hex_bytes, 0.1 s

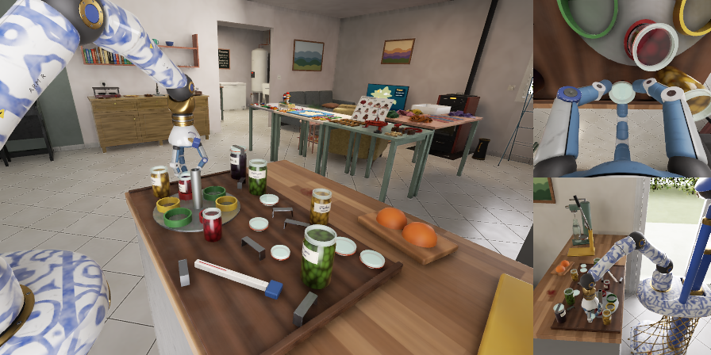R -235 303 763, 0 100 1, -99 0 -10, 34, tips 0 -25 146, 22 13 146, -21 13 146. Base. Camera 366, 1 38 93, 100 -3 0

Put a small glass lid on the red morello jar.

8777F27458037FD838DD0800800800800800800800800800800800800
